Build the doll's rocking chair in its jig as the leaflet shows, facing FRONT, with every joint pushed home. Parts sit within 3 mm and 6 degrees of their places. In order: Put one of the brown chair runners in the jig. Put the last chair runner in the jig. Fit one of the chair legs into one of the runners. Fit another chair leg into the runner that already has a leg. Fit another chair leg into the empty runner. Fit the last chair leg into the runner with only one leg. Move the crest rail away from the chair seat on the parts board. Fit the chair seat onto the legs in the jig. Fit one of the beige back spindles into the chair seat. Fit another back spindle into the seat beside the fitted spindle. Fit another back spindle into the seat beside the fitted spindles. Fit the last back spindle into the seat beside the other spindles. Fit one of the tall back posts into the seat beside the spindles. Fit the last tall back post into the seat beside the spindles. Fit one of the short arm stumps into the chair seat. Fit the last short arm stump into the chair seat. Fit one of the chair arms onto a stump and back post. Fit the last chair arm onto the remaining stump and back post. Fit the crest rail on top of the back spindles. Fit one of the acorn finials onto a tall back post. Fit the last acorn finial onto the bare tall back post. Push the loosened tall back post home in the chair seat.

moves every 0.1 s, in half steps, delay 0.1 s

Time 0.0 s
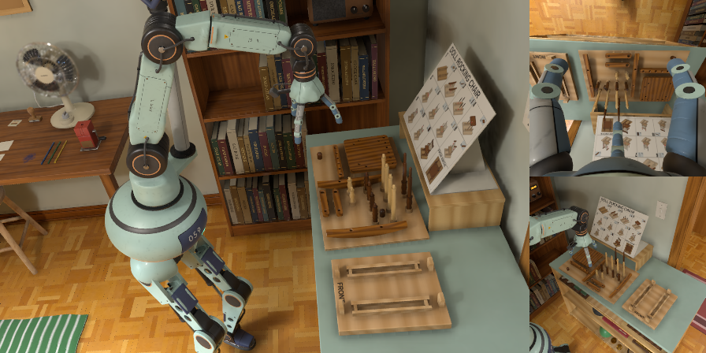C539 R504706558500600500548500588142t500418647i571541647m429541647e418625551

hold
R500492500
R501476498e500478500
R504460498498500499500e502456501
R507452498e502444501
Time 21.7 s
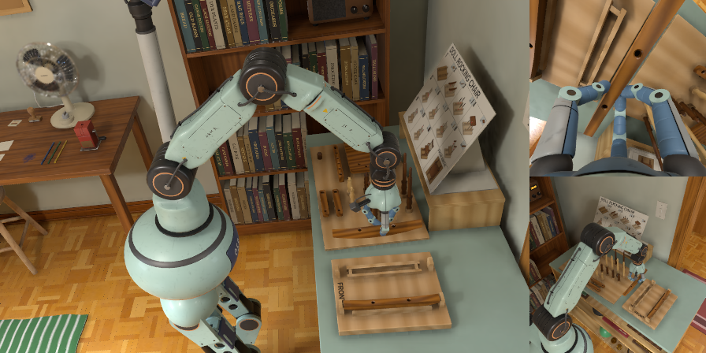C539 R544758495497600498502502600013t500480647i508509643m493509643e480636506

R508554441
R503546470
R500536490i498492498m503490497
R501518498
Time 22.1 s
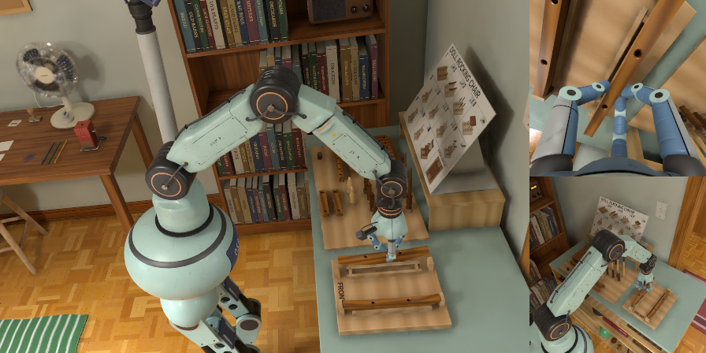C539 R545769483497600497502503600013t500480647i508509643m493509643e485644499

hold
hold
hold
R503508502496502502500
R505518504492504504500
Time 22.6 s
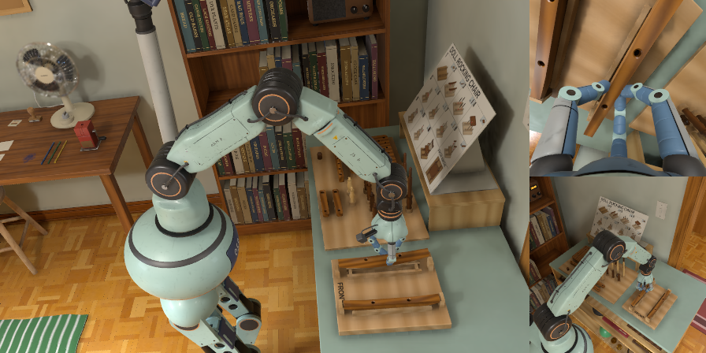C539 R545770483497600497502503600012t500479647i509508643m493508644e486646498

R502522504494502505500m502490496
R500520503
R500518500499502502500
R500516500
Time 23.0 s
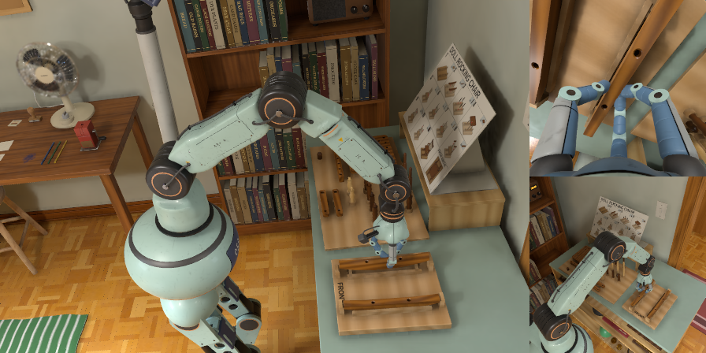C539 R546775484494600493503507600012t500479647i509508643m493508644e489649500

R500514500
R500514500
R500514500i499493498m501489497
R500514500
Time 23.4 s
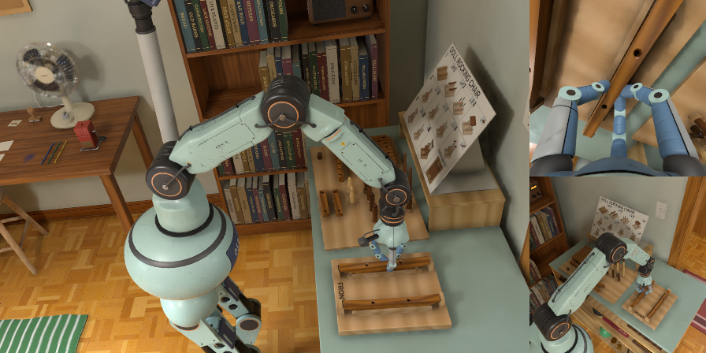C539 R546778484494600493504508600012t500479647i508508643m493508644e490652500

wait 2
R500504500t500510496i499496499m501492498
Rt500503499i500498500m500497500
Rt500499500i501501500m499501500
Rt500497500i503502500m497502500
Rt500495500i505502500m495502500
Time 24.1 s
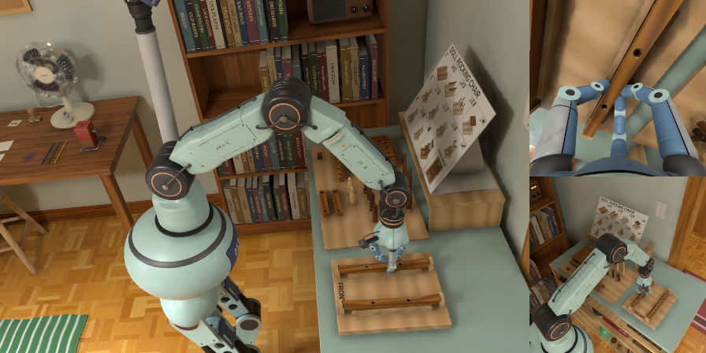C539 R546780484494600493504508600014t500478647i509509643m493509644e491653500

Rt500488500i516507502m482507502
Rt500487500i515506503m481507503
Rt500495499m480507503
Rt500501500i508502502m482506504
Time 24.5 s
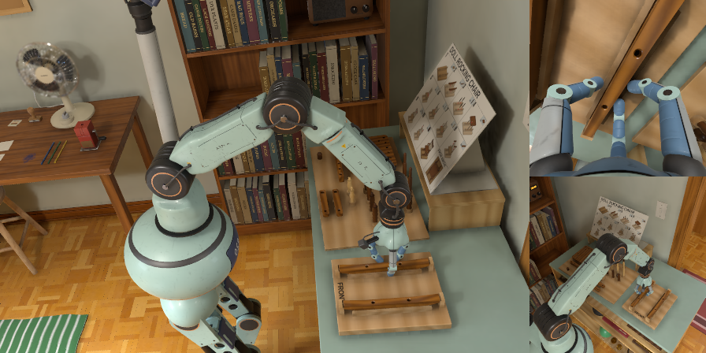C539 R546780484494600493504508600038t500466647i522514645m482513644e491653500

Ri505501501m484506503
Rm485505504
Ri501500500m486506504
Ri499500500m486506504
hold
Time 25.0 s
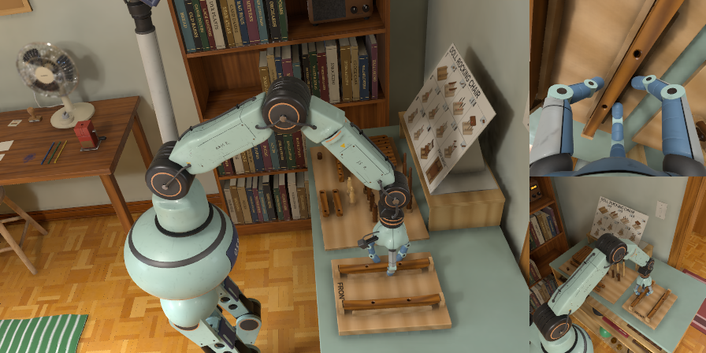C539 R545779484495600493504507600045t500469647i528515647m475514644e491652499

R503504500m486506504
R503490500m486506505
R500476503499504502500
R499460517500512500500m498502501
R498450532500524497500m509497498
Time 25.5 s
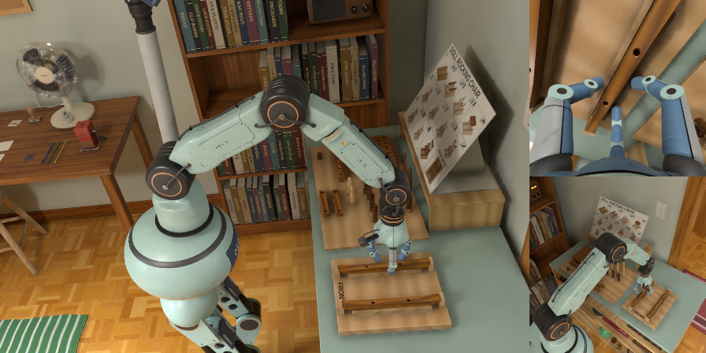C539 R546777484494600493505508600053t500469647i527515646m462519649e490651500

R496450550500542497500m511496498
R496456568501560496500m509496498
R498462572501570493500m505498499
R496466570501576493500
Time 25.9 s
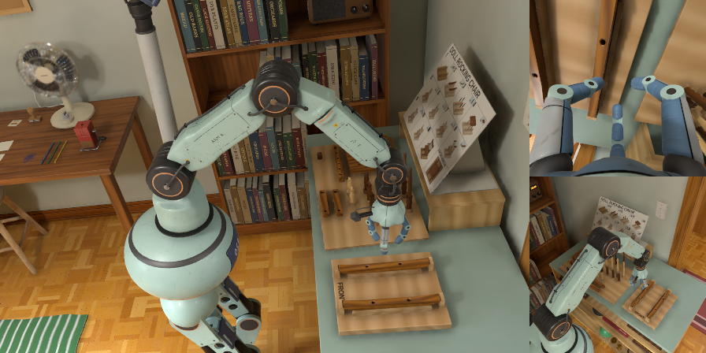C539 R545766495495600494536507593047t500469647i526515646m471516647e485643505

R497468569502578494500
R497472569504578495500
R498478572502578497500
R497482576502574497500
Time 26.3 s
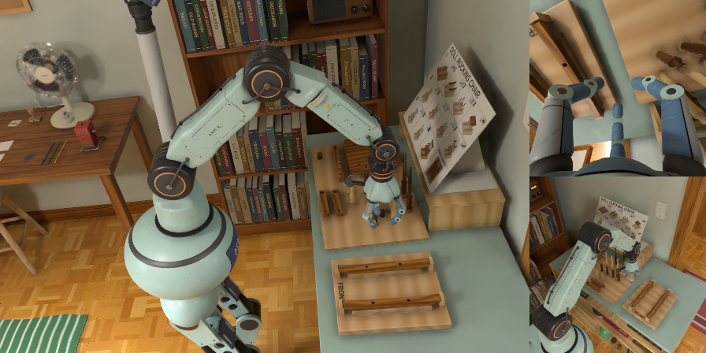C539 R545759510498600497582503558046t500469647i526515646m473516647e481637513

R497492576502564497500
R496502570504552498500
R497512556504536498500
R497520540501520498500
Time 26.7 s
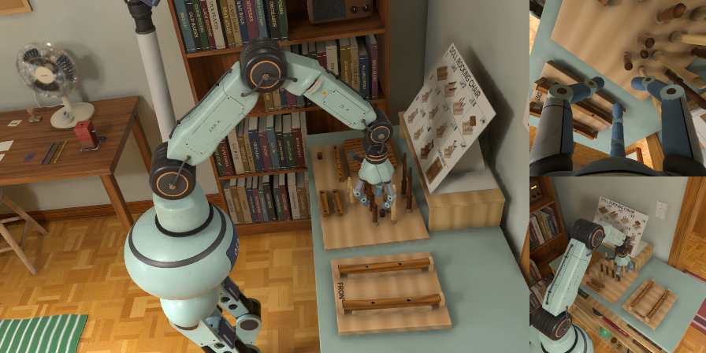C539 R544757527499600499599501512046t500469647i526515646m473516647e479636520

R497524523501510498500
R499524507503506500500
R500516500502502501500
hold
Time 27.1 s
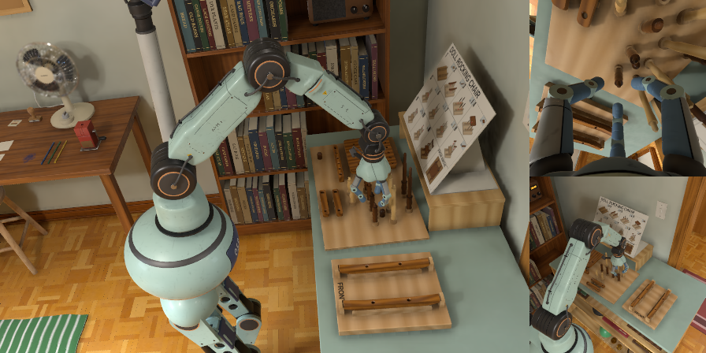C539 R544762533500600500600500502046t500469647i526515646m473516647e481638523

hold
hold
R501510498t500506500i496498500m505497500
R501522498501500498500
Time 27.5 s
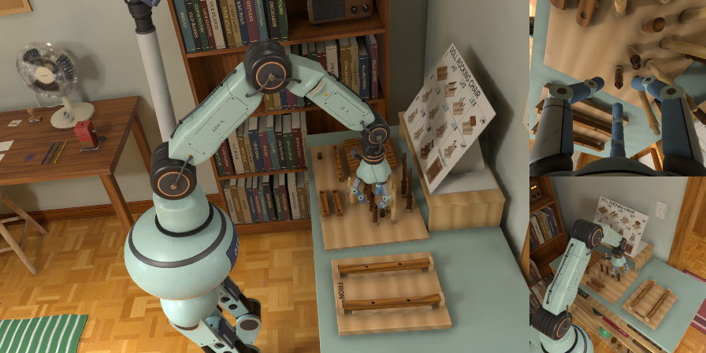C539 R544763533500600500600500502046t500469647i526515646m473516647e482639523

R503532500t500506500i496498500m505497500
R501538498t500504500i496497500m505497500
R500532500t500502499i498499499m503498499
R500522500t500506498i493496498m507496497
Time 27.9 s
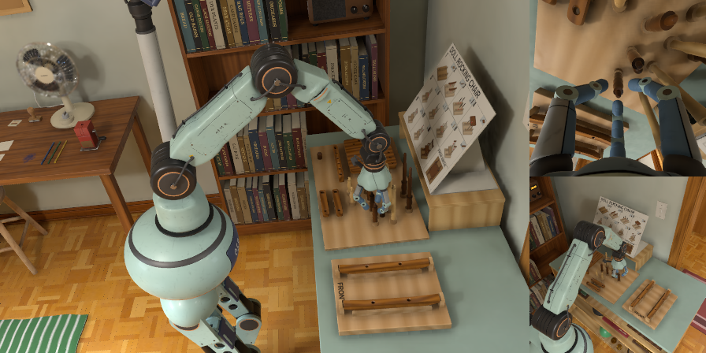C539 R544770532500600501600500502033t500476647i522513647m479512647e485643523

R500512500t500503499i498499499m503498499
Rt500506498i494496498m507496497
Rt500498501i501501501m498501501
hold
Rt500501502i499500502m500500502
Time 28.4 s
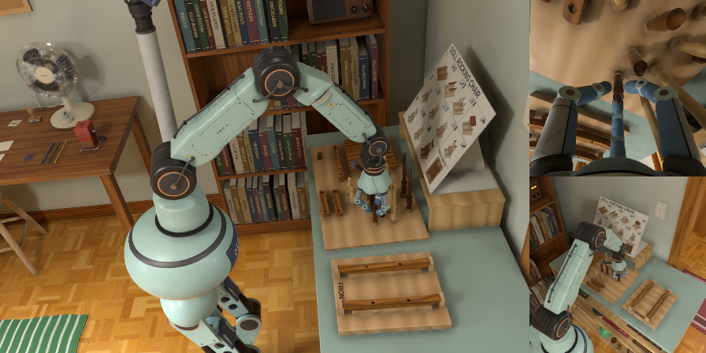C539 R544772532501600501600499502021t500481645i517510645m485509644e486644523

hold
Rt500505500i497498500
Rt500506500i496497500m504498500
Rt500506500i496497500m504498500
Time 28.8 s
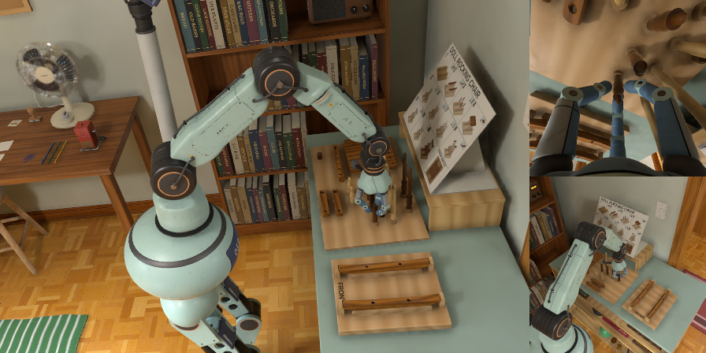C539 R544772532501600501600499502021t500482647i516510647m484509646e486644523

Rt500505500i496497500m504498500
Rt500505500i495497500m504497500
Rt500503498i496498498m504498498
R500500500t500508496i490494494m510494494
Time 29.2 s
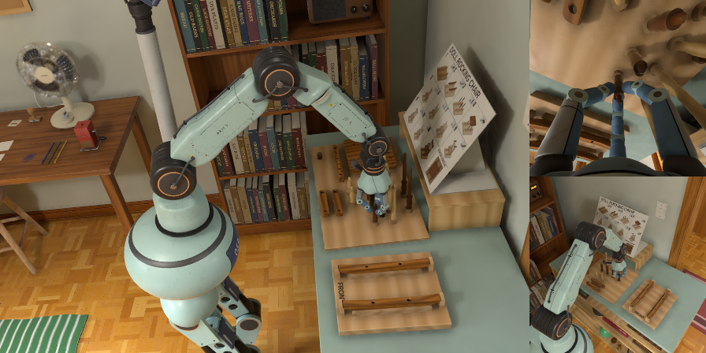C539 R544772532501600501600499502013t500487647i514508647m487508647e486644523

Rt500512493i484491490m516491490
R500498500t500512493i483491490m516491490
R500484500
R500468500
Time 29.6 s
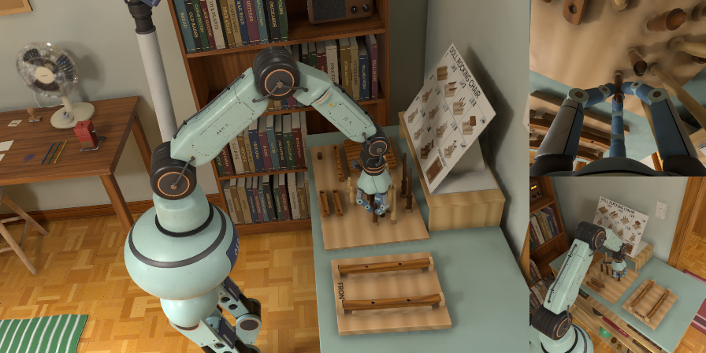C539 R544772532500600501600499502010t500489646i513507646m488507646e486644523

R500458497i484491490
R500454490
R504456465
R509460439
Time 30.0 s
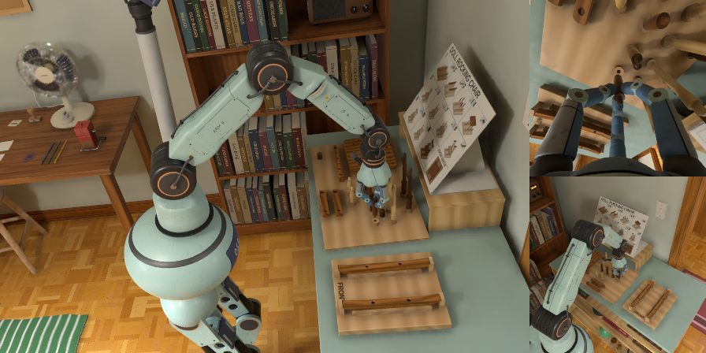C539 R544764531501600501600499502010t500489646i512507646m488507646e482639522

R511466410500496500500
R511472387
R511476377500494500500
R510478376498492499500
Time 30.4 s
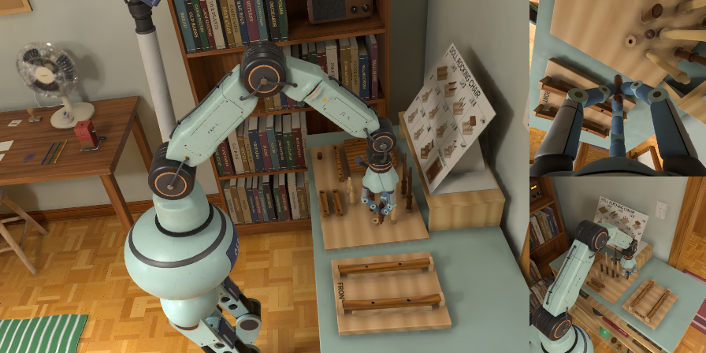C539 R546756512501600501600499504010t500489646i512507646m488507646e479636512

R510482376498492499500
R508484375499492502500
R511488372499492502500
R513494376498492499500
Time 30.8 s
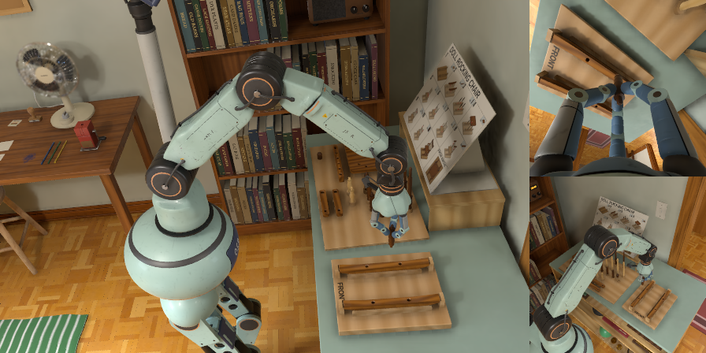C539 R548751485501600501600499510010t500489646i512507646m488507646e479637499

R513506386498494499500i484492490m516493490
R513514401
R512522426497498500500
R509528449
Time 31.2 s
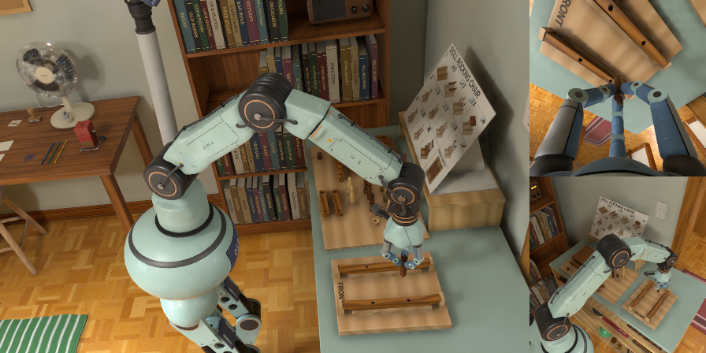C539 R551752459501600502599499514010t500489646i512507646m488507646e481643487

R504530475
R502526491
R500516500
hold
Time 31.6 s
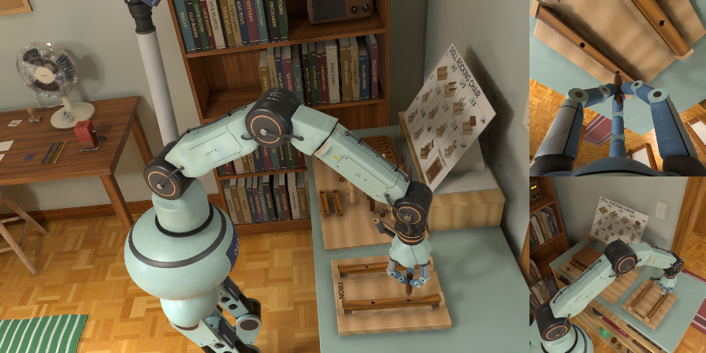C539 R552758452500600501599500515010t500489646i512507646m488507646e484649483

hold
hold
hold
hold
R498510499502500497500t500510495
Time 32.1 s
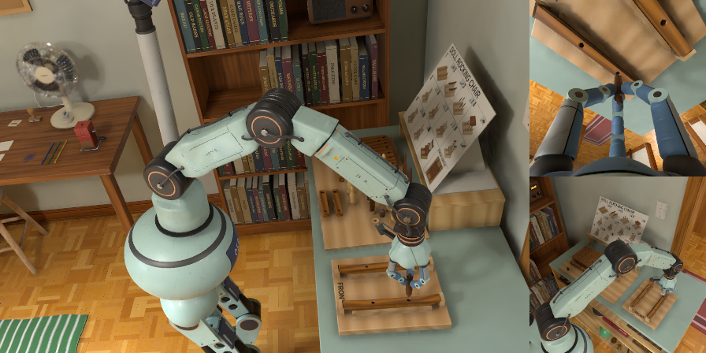C539 R552759452501600500599499515010t500489646i512507646m488507646e484649483

R498520499
R500518497
R501514498501500498500
R500514500
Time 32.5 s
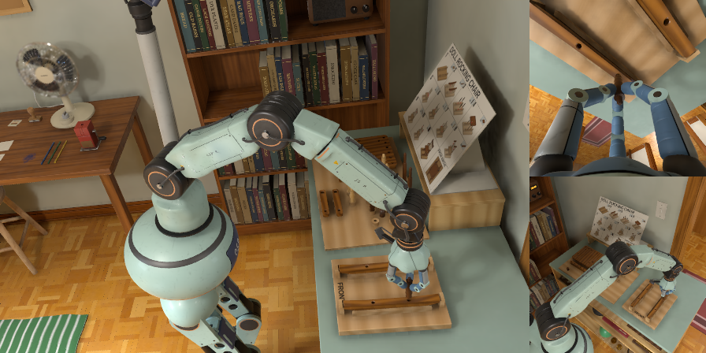C539 R552762452502600501599498515010t500489646i512507646m488507646e484650482

R500516500
R500514500
R500512500
R500506500
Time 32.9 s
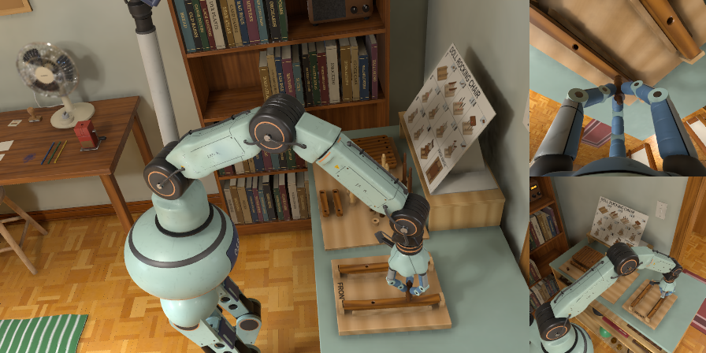C539 R552766452502600502599497515010t500489646i512507646m488507646e485652481

R500502500
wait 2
Rt500505498i491496496m509496496
Rt500499500i499500500m501500500
Rt500498500i502501500m498501500
Rt500496500i503502500m497502500
Rt500491500i506504500m493504500
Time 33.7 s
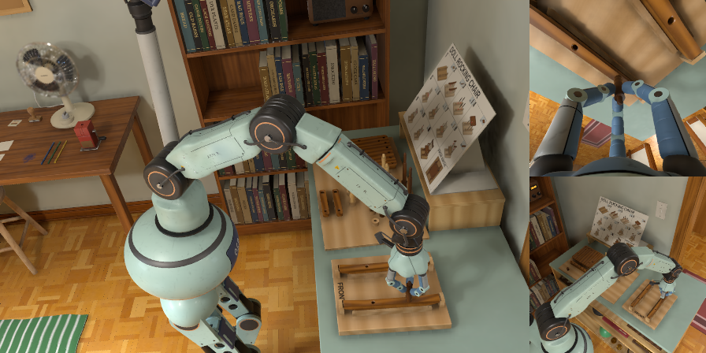C539 R551766452503600502599497515014t500487646i514508647m486508646e485652481

Rt500491500i507504500m492505500
Ri504502500m496502500
hold
hold
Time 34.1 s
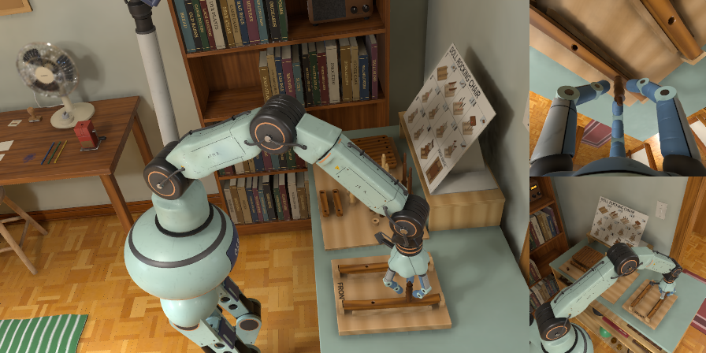C539 R552766452503600502599497515029t500478646i520511646m480511646e485653481

hold
R500490500t500500501m500500501
R500474500
R499460507
R498456519
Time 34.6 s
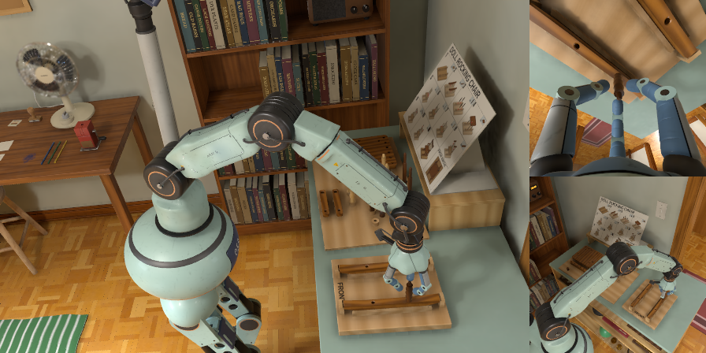C539 R552762452503600502599497515029t500478647i520511646m480511647e484651482

R497454543
R495454575
R495462605
R490476624499502502500
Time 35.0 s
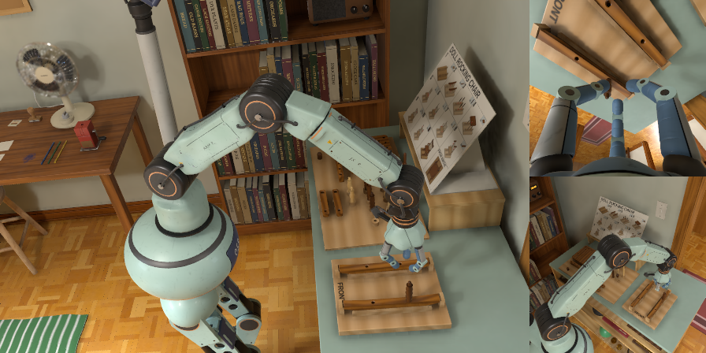C539 R551752464503600501599497515029t500478647i520511646m480511647e481643488

R488488633499506502500
R487496634502508501500
R486502636502508501500
R484506635500508503500
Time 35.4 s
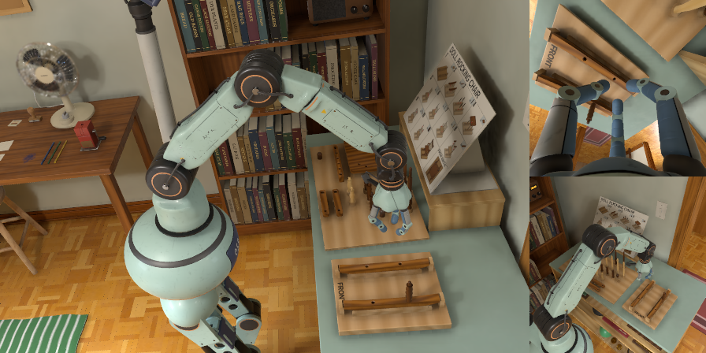C539 R549750494503600501599497510029t500478647i520511646m480511647e478635502

R486510633500508503500
R487512634502506501500
R488516627502506501500
R488522617502506501500
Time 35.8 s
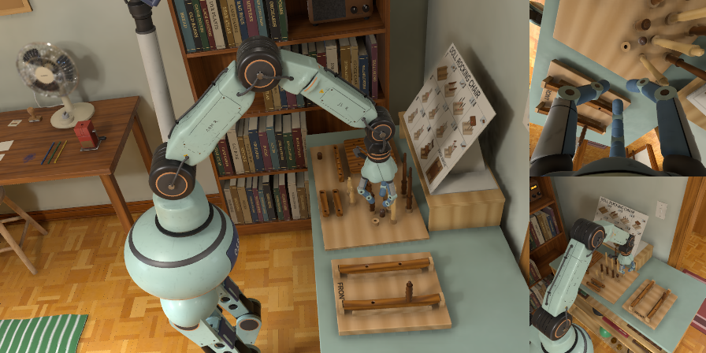C539 R546752524501600500600499505029t500478647i520511646m480511647e477633516

R490528601502504501500
R494534576
R497534546
R498532519
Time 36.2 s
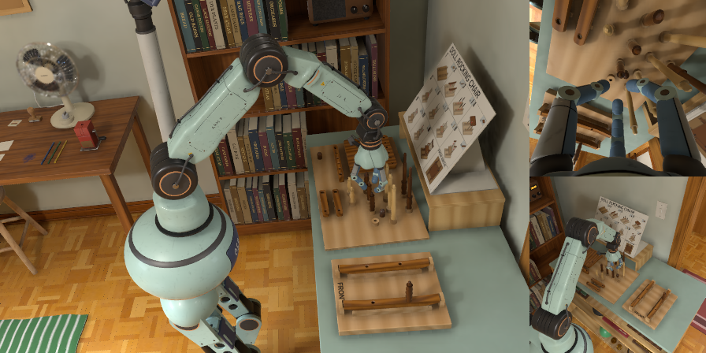C539 R544759544500600500600500502029t500478647i520511646m480511647e479637527

R500524503
hold
R500502500
hold
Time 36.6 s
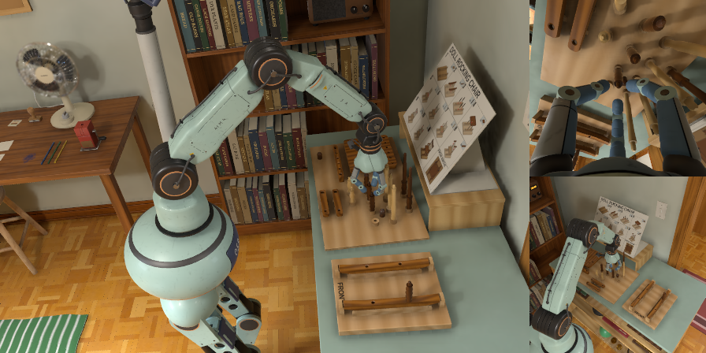C539 R544763545501600501600499502029t500478647i520511646m480511647e481640529

hold
R501510498500502500500
R501520498
R502532501
R502536501
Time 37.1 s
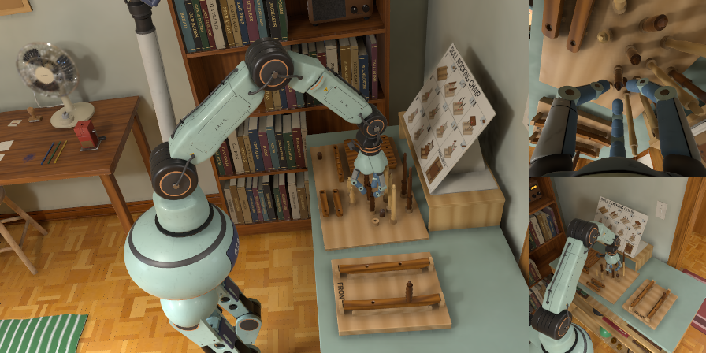C539 R544765545500600501600500502029t500478647i520511646m480511647e482641529

R500532500
R500522500
R500512500
hold
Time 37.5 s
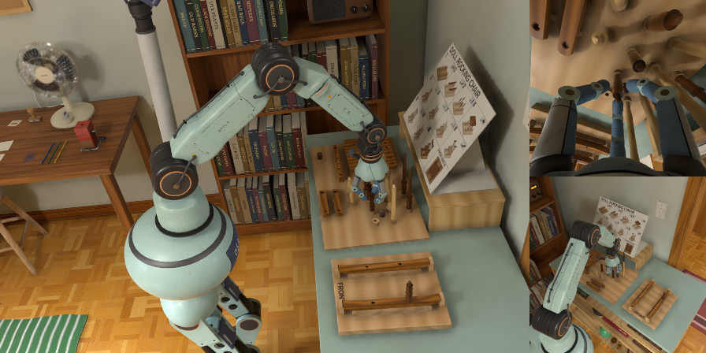C539 R544772545500600501600500502029t500478647i520511646m480511647e485645530

hold
Rt500506500i496498500m505497500
hold
R498500499i496498500
Rt500506499i496498500m505497499
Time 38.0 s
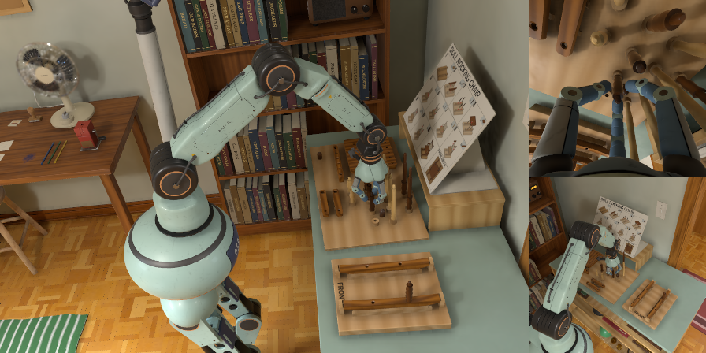C539 R544772545501600501600499502022t500482647i518510646m483510647e485645530

Rt500506500i496498500m505497500
Ri496498500m505497500
Ri498499500m502499500
Rt500504497i494496496m506497496
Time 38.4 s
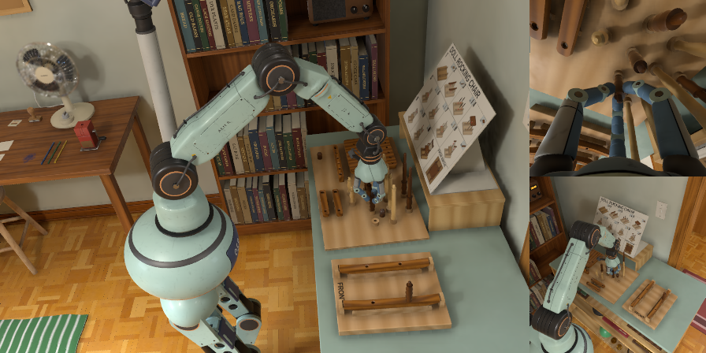C539 R544772545501600501600499502013t500487647i514509647m487507647e485645530

Rt500509495i488493493m512493492
Rt500512493i483490490m517491489
R500498500i484491491
R500484500
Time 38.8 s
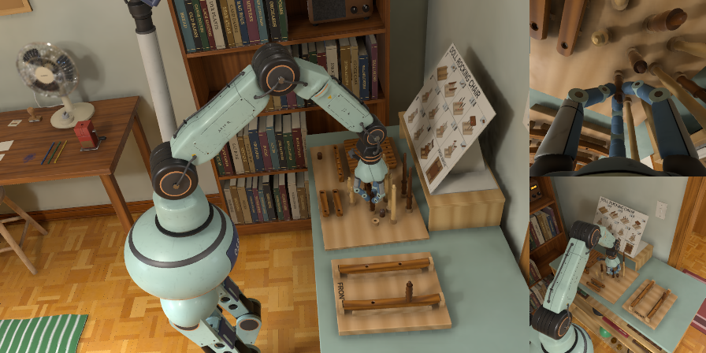C539 R544772545501600501600499502010t500489646i513508646m489506646e485645530

R500468500
R500460497
R497458490
R496458466
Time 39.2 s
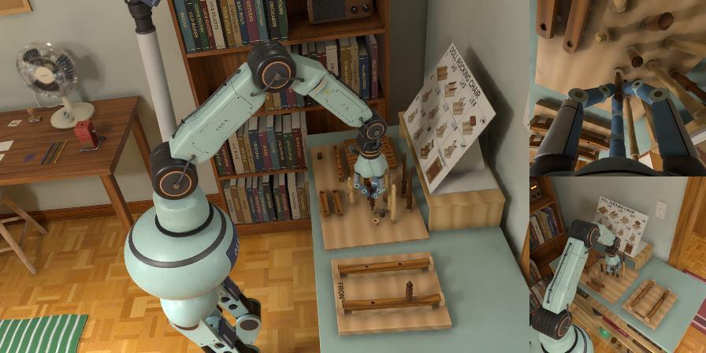C539 R544766545501600501600499502010t500489646i513508646m489506646e483642529

R492462441
R490470411500498500500
R486476388
R483480378500496500500
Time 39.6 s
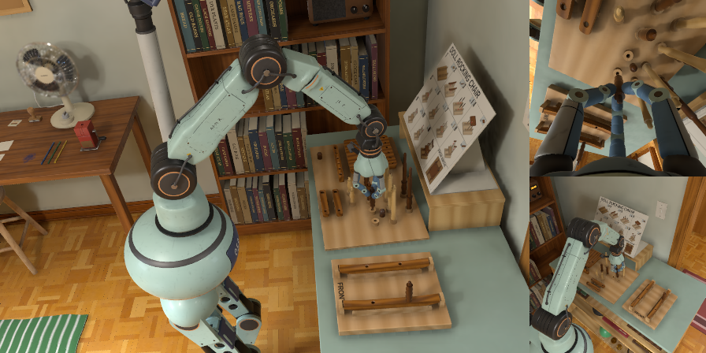C539 R542758532501600501600499502010t500489646i513508646m489506646e478635522

R483484375499494502500
R481486374499492502500
R481488374499492502500m516493491
R481490374497492500500
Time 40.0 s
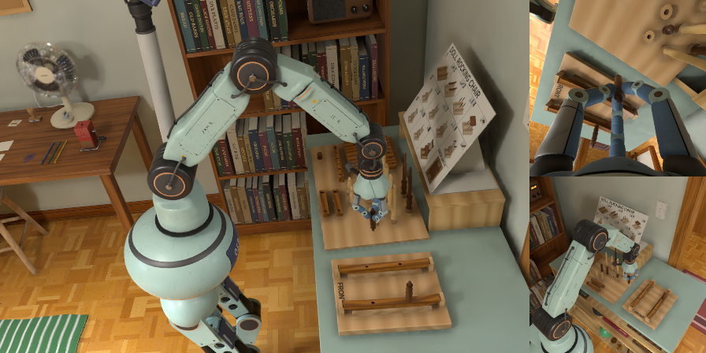C539 R538754505501600501600499507010t500489646i513508646m489506646e474631509

R481492374497492500500
R480496376499494502500
R480500378499494502500
R482506390
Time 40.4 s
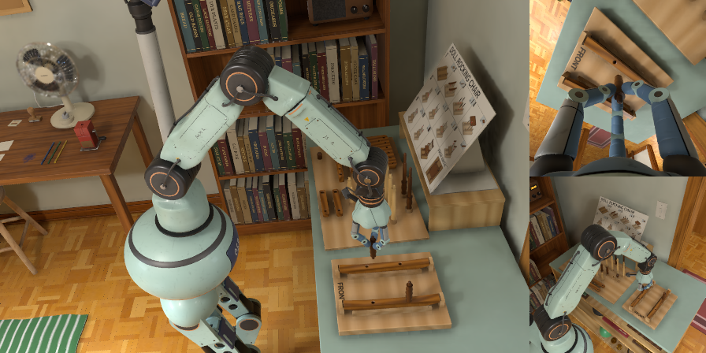C539 R534752477500600501599500512010t500489646i513508646m489506646e472630496

R484512407497496500500
R489516429
R492520451
R497522475
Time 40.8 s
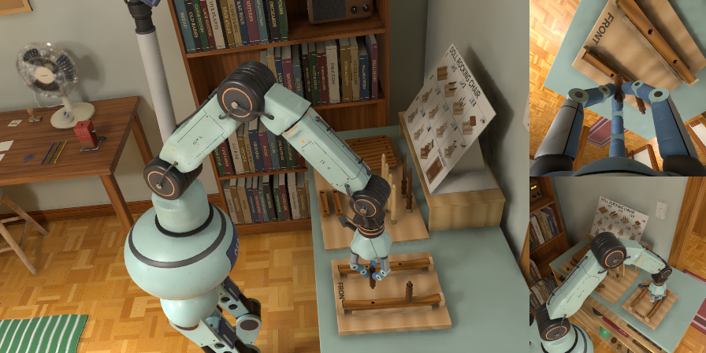C539 R530755456500600501599500515010t500489646i513508646m489506646e472634486

R498524493
R500516500
hold
Rm516494491
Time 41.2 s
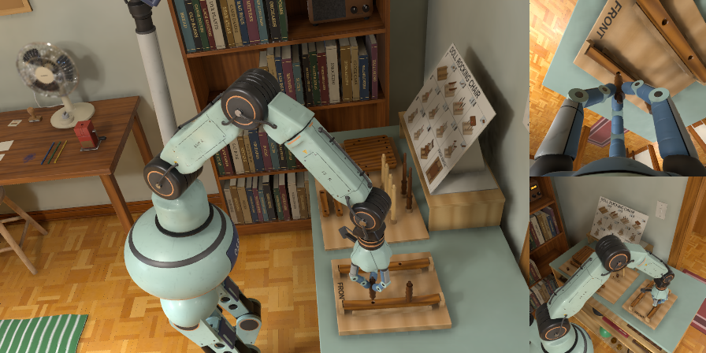C539 R529759452500600500599500515010t500489646i513508646m489506646e473636483

hold
hold
R500506500502500497500
R500514497505500496500
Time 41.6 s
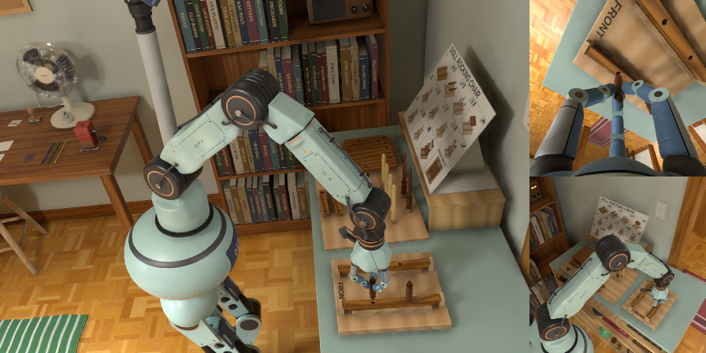C539 R529759452500600500599500515010t500489646i513508646m489506646e473636483

R500516497
R500514500
R500512500
R500514500
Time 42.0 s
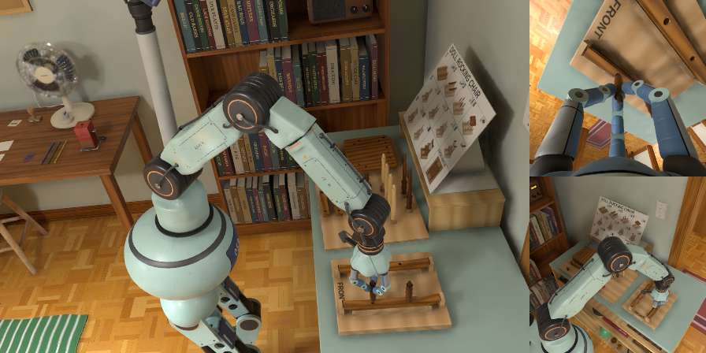C539 R529762452501600502599498515010t500489646i513508646m489506646e474638482

R500514500
R500514500
hold
hold
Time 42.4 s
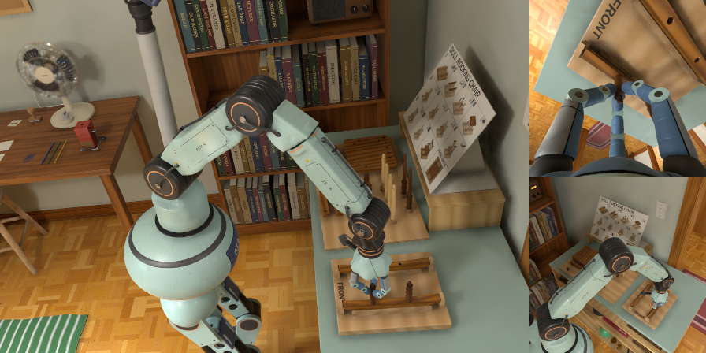C539 R529765452501600502599498515010t500489646i513508646m489506646e475639481

hold
Rt500508496i488493494m512496494
Rt500503499i496498498m504499498
Rt500499500i501500500m499500500
Rt500497500i503502500m497501500
Rt500495500i504502500m496502500
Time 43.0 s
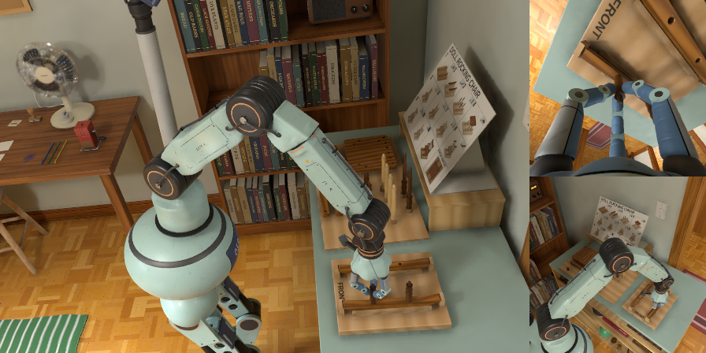C539 R529765452501600502599498515012t500488646i514508646m488507646e475640481

Rt500489500i507504500m493505500
Rt500491500i505503500m494504500
Ri502501500
hold
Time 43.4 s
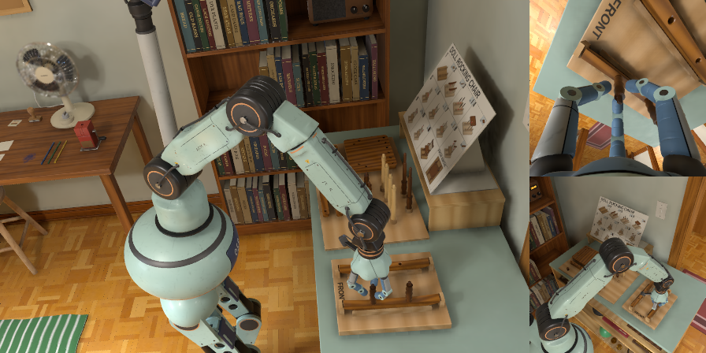C539 R529765452501600502599498515027t500479646i520511646m482510646e475640481

hold
R500498500
R500486500
R500472503
R503470512
